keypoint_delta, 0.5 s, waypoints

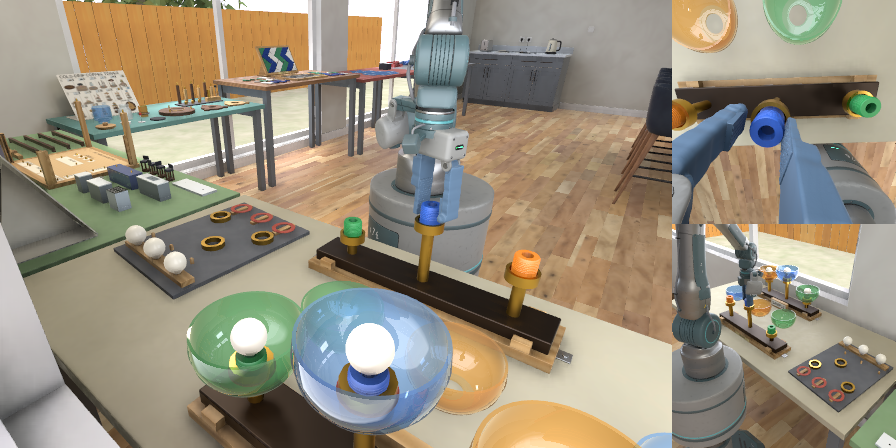R 164 292 668, 0 100 -1, -56 0 83, 46. Base. Camera 484, 0 44 90, 100 -1 0

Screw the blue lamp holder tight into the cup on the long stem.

R500500501490500515511500483 B500500500
